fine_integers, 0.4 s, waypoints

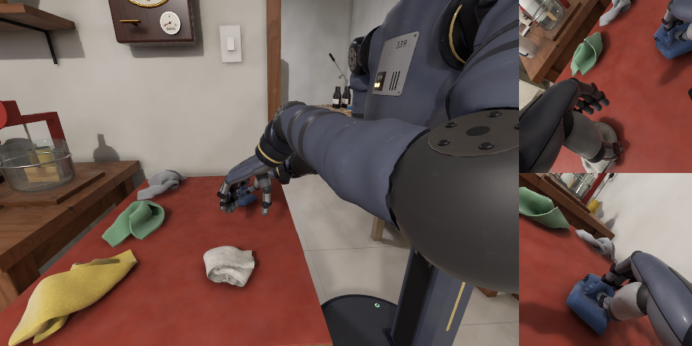R 463 -159 835, 49 -20 -85, 79 -32 53, 0, tips 15 43 121, 21 59 125, 4 58 124, -12 55 121, -27 57 110. L 437 70 902, 0 0 -100, -91 42 0, 60, tips 15 -9 124, 21 -84 125, 4 -84 125, -12 -85 122, -28 -87 109. Base. Camera 417 548 1161, -1 -94 -35, -100 2 -3
46340,-15889,83509,21941,14805,4194,9,1544,4347,12139,2119,5946,12476,399,5765,12442,-1209,5472,12135,-2716,5690,10951,43680,7039,90238,-16871,26449,49,5957,1472,-927,12427,2130,-8378,12513,373,-8391,12527,-1249,-8473,12195,-2797,-8670,10928,0,0,0

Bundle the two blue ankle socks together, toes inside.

45994,-15836,83496,21941,14808,4192,732,1527,3457,12409,2056,6098,12485,400,6142,12536,-1209,6072,12135,-2816,6290,10952,43681,7048,90238,-16870,26448,49,5993,1480,-985,12425,2124,-8376,12513,377,-8411,12530,-1242,-8428,12197,-2785,-8668,10929,1,3,0
